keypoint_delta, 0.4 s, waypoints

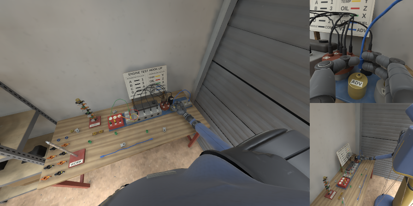R 214 903 781, -56 -1 83, 83 -4 56, 4, tips 0 -15 159, 15 10 161, -15 13 160. Base. Camera 1011, 0 75 66, 100 0 0

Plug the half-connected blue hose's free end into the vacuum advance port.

R496504505504501502497501497t500512493i500489493m500491495 B500500500
